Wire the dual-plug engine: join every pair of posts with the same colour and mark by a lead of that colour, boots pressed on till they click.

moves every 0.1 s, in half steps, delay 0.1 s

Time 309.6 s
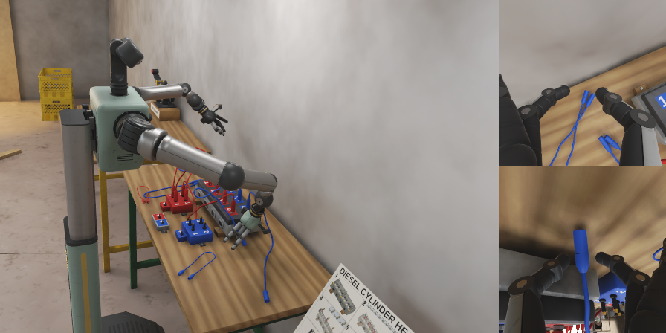C523 R514749644470593523442502419034t500473644i523600631m500525646r477600632e494650576 L478687815572570501495507400034t500526645i523399631m500475647r477398629e358640786

R513458489r500503497
R513456489r500502498
hold
R498496495499500502500
hold
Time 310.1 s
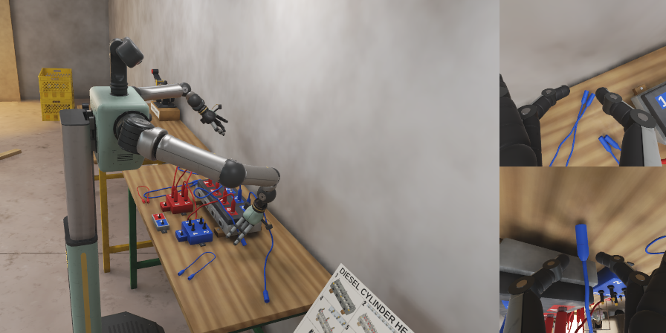C523 R517743643470593523442502419035t500473645i523603629m500525646r477598633e494646574 L478687815572570501495507400034t500526645i523399631m500475647r477398629e358640786

Rr500502498
R494508499
R487522500499496497500r500505495
R484528500r500506495
R487524502
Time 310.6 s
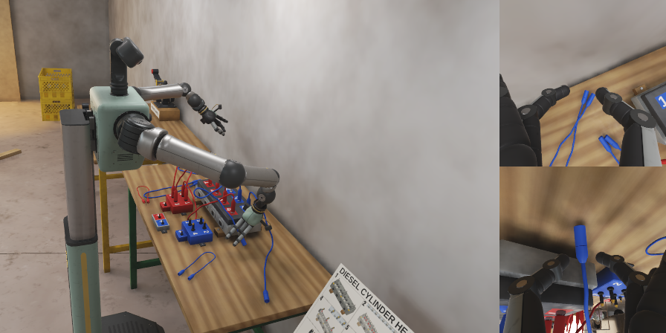C523 R515745643470593522443501418035t500473645i523603629m500525646r477597634e494647575 L479687815572570501495507400034t500526645i523399631m500475647r477398629e358640786

R492518502
R495512502
R496508500
hold
hold
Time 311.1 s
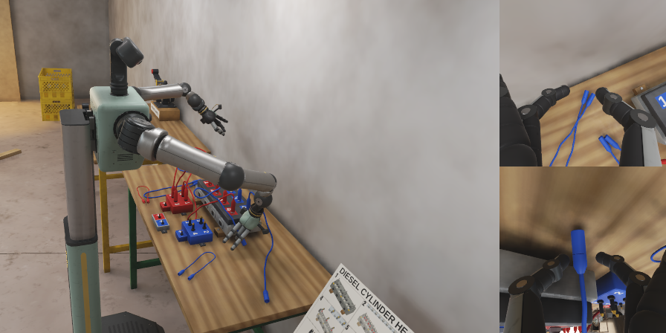C523 R514750644470593522443501418035t500473645i523603629m500525646r477602629e494650576 L479687815572570501495507400034t500526645i523399631m500475647r477398629e358640786

hold
hold
hold
R500498500
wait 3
Rt500503500m500497500
Rt500504500m500496500
Rm500496500
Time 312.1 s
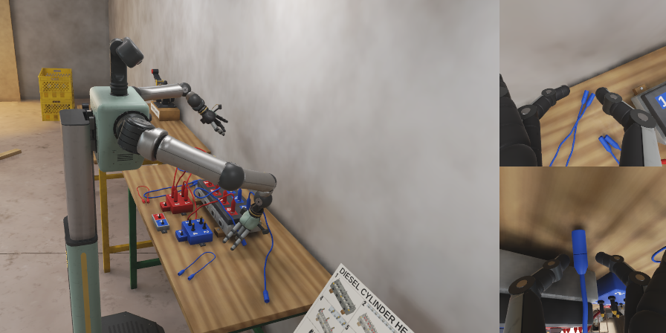C523 R514750644470593522443501418033t500474645i523603629m500524646r477603629e494650576 L478687815572570501495507400034t500526645i523399631m500475647r477398629e358640786

Rt500504500m500496500
Rt500504500m500496500
Rt500504500m500496500
Rt500504500m500496500
Rt500504500m500496500
Rt500504500m500496500
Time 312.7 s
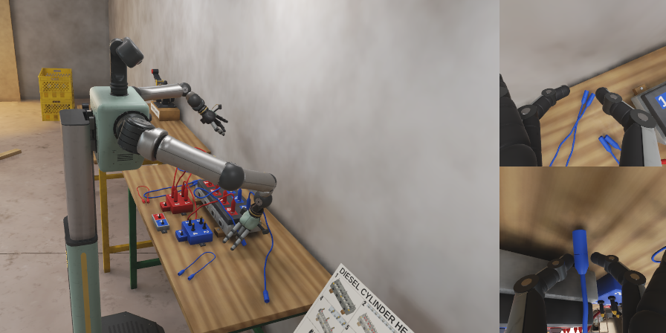C523 R514750644470593522443501418021t500480644i523603629m500518646r477603629e494650576 L478687815572570501495507400034t500526645i523399631m500475647r477398629e358640786

Rt500504500m500496500
Rt500499500m500499500
Rt500517493i500498502m500474487r500498501
Rt500531482i500495504m500455467r500495504
Rt500540472i500494505m500448452r500494505
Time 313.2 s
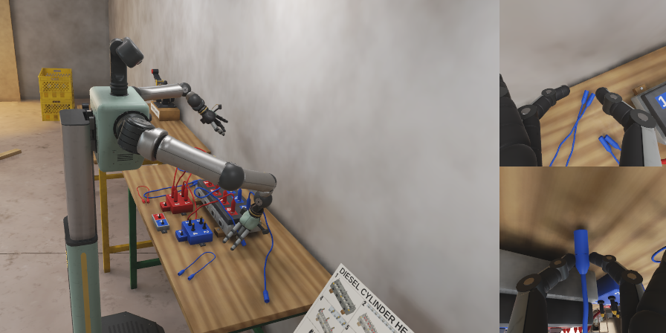C523 R514750644470593522443501418014t500482645i523603629m500514646r477602630e494650576 L478687815572570501495507400034t500526645i523399631m500475647r477398629e358640786

Ri500494505m500450455r500494505
Ri500494505m500450455r500494505
Ri500494505m500449455r500494505
Rt500538474i500493505r500493505
hold
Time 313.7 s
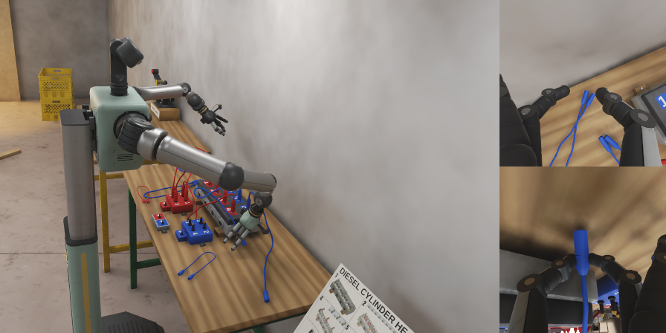C523 R514750644470593522443501418010t500485643i523594636m500512644r477594637e494650576 L478687815572570501495507400034t500526645i523399631m500475647r477398629e358640786

hold
R498482495500502500500i500497502r500497502
R501458489502506501500
R500428482501508503500i500497502r500497502
R498400474502512505500
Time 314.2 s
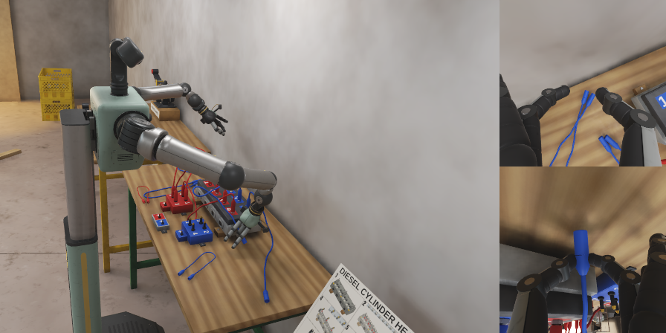C523 R514746643471593523441502419010t500485643i523588641m500512645r477588641e494648574 L479687815572570501495507400034t500526645i523399631m500475647r477398629e358640786

R497384471502514505500i500499500r500499500e497436451
R493382471503512506500e494424452
R489380474505512507500e490418454
R486382475505512507500i500497502r500497501e485424456
R483384477505510507500i500495502r500496502e481430463
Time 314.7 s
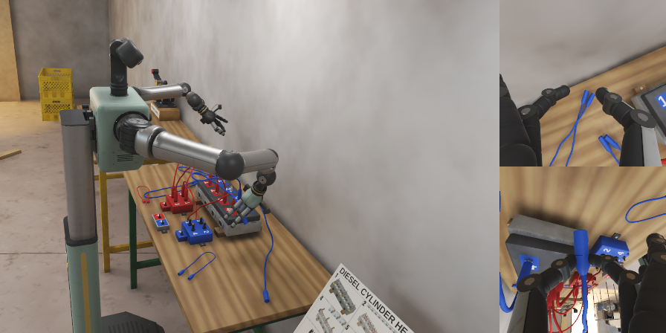C523 R513716637470591529432501426010t500485643i523586642m500512645r477585642e492630559 L478687815572570501495507400034t500526645i523399631m500475647r477398629e358640786

R476386476506510510500r500495502e478438461
R476382478507510508500i500498501r500495502e472436463
R472384480507510508500i500496501r500496502e470440463
R465384486509510509500e467448464
R461388488509510509500e468460467
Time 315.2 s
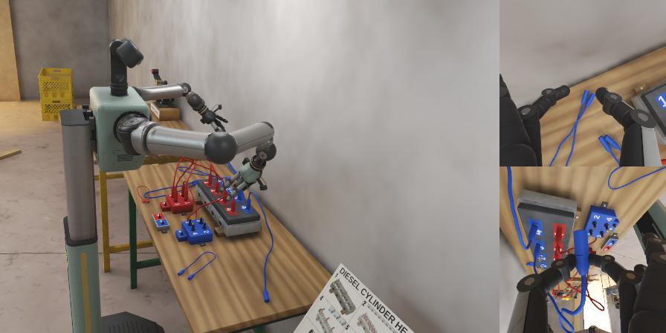C523 R507684632467587538425501434010t500485643i523581644m500512644r477579644e484613546 L479687815571570501495507400034t500526645i523399631m500475647r477398629e358640786

R456390493509510509500e467466469
R450390500509510509500e469474470
R441398509510510507500e473486474
R434402517510510507500e476494473
R426412528510510507500e483498482
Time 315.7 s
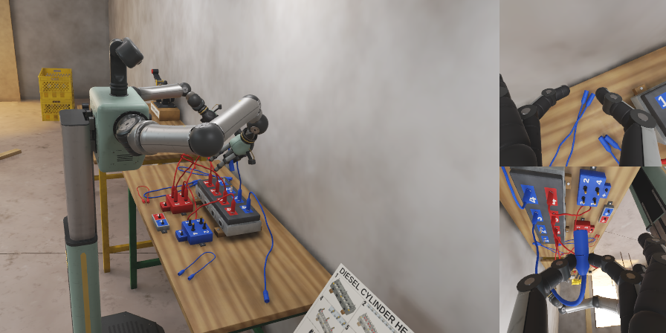C523 R494654632465580548419500442010t500485643i523577645m500512644r477578645e474605536 L479687815572570501495507400034t500526645i523399631m500475647r477398629e358640786

R418426543510510507500
R416452559509510505500
R419480575507508504500
R425512585505508503500
R435540588502508501500
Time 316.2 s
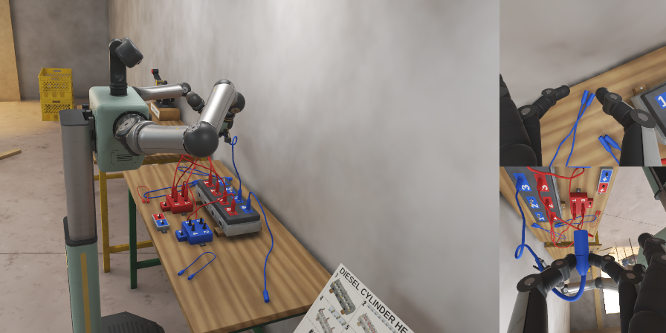C523 R472638646467575557413500450010t500485643i523577645m500512644r477578645e472604534 L478687815572570501495507400034t500526645i523399631m500475647r477398629e358640786

R450566580502508501500
R465588565504508502500e540512548
R478606545506510501500e532528533
R489614526508510502500e525546518
R500618509510512503500e515564506
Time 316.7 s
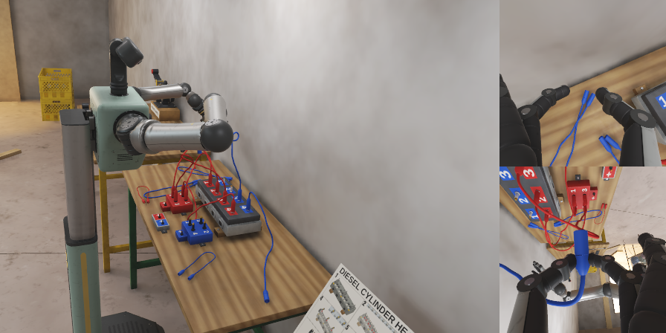C523 R461657666471574560410499457010t500485643i523577645m500512644r477578645e483606546 L479687816572570501495507400034t500526645i523399631m500475647r477398629e358640786

R507620499510514503500e508570489
R511622492512514504500e498574483
R513624489514514503500e492578473
R515624485516516504500e480576469
R515624481516516504500
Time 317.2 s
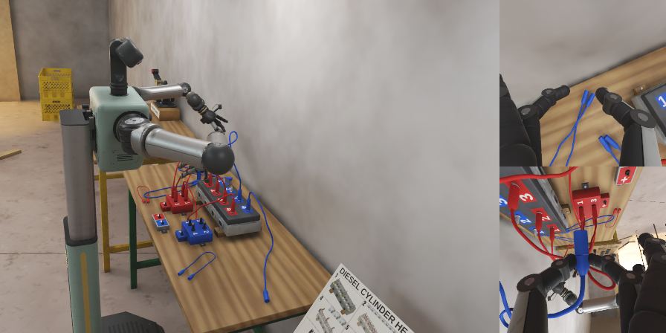C523 R463689667476567570405499468010t500485643i523577645m500512644r477578645e484624543 L479687815572570501495507400034t500526645i523399631m500475647r477398629e358640786

R515624481519516503500
R514622482520516504500
R511606483519514503500
R506578485513512500500e493544505
R503546490507508499500
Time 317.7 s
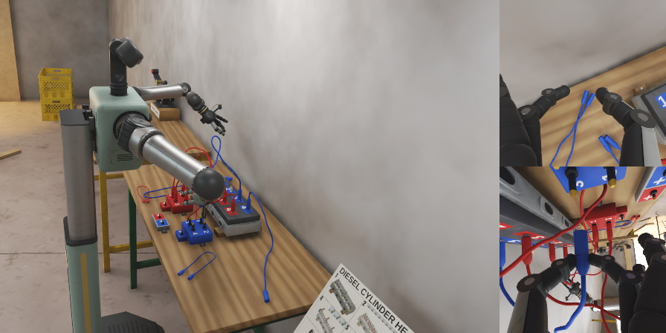C523 R467720664483553583402499481010t500485643i523577645m500512644r477578645e478643539 L478687815572570501495507400034t500526645i523399631m500475647r477398629e358640786

hold
hold
R497500496500500500500t500538473m500449456
hold
hold
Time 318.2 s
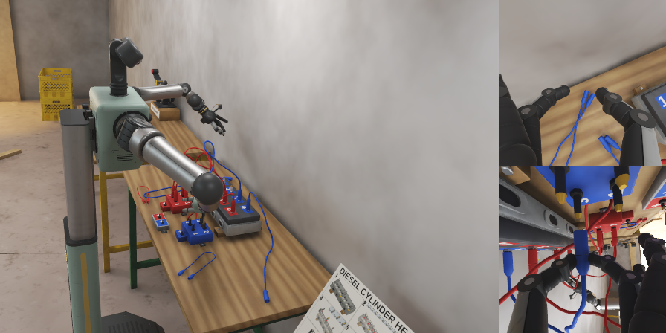C523 R468726663486551585401500484010t500485643i523577645m500512645r477578645e478646539 L478687815572570501495507400034t500526645i523399631m500475647r477398629e358640786

hold
hold
hold
hold
hold
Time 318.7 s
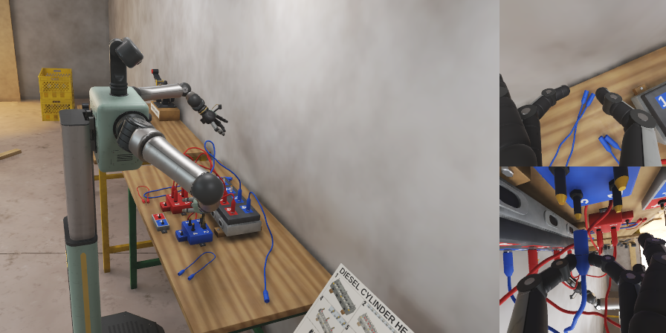C523 R468726663486551585401500484010t500485643i523577645m500512645r477578645e478646539 L479687815572570501495507400034t500526645i523399631m500475647r477398629e358640786

R500508500503500499500
R500518500
R500520500
R498518499
R499516497
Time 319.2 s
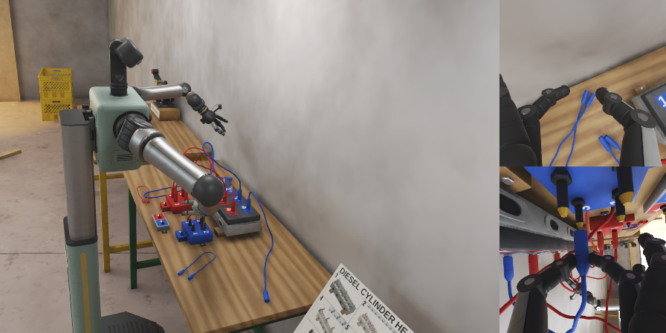C523 R468730663486550586401500484010t500485643i523577645m500512645r477578645e478648540 L479687815572570501495507400034t500526645i523399631m500475647r477398629e358640786

R499514497
hold
hold
R499500497
hold
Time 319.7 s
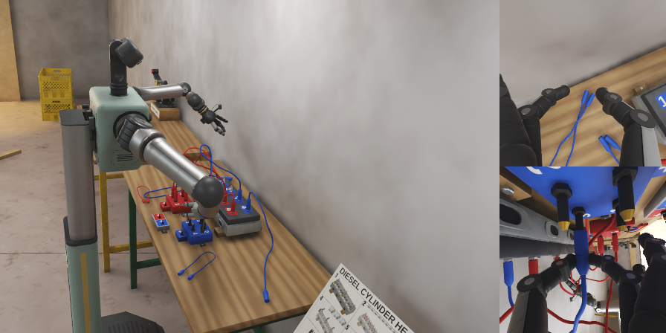C523 R468732663486550586401500484010t500485643i523577645m500512645r477578645e479649541 L479687815572570501495507400034t500526645i523399631m500475647r477398629e358640786

hold
hold
R498508499
R498516499
R499520497
R497522496
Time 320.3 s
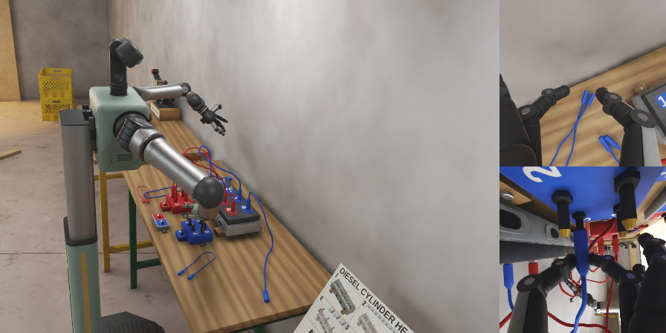C523 R468734663486550586401500484010t500485643i523577645m500512644r477578645e479650542 L478687815572570501495507400034t500526645i523399631m500475647r477398629e358640786

R499522497
R497526496
R497532496
R498530499t500537474m500449454
R497526496
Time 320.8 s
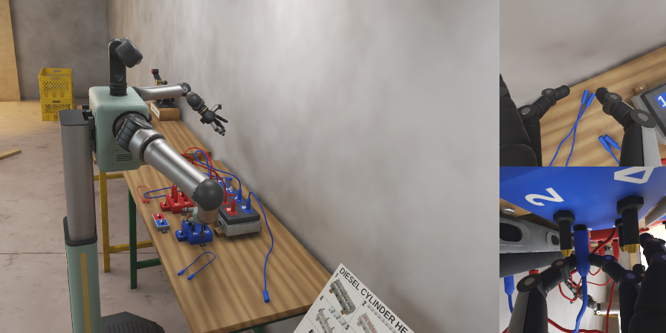C523 R468738663486549586401501484010t500485643i523577645m500513644r477578645e479653544 L478687815572570501495507400034t500526645i523399631m500475647r477398629e358640786

hold
R497522496
R497518496
hold
hold
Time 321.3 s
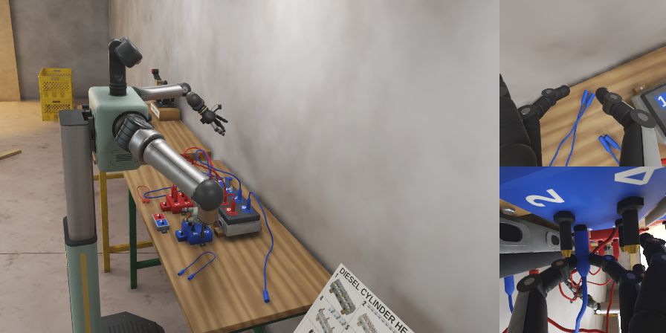C523 R468738663486549586401501484010t500485643i523577645m500513644r477578645e479653544 L478687815572570501495507400034t500526645i523399631m500475647r477398629e359640786

hold
hold
R497510496
R497504496t500529483m500457469
Rt500511496m500482493
Rt500499500m500499500
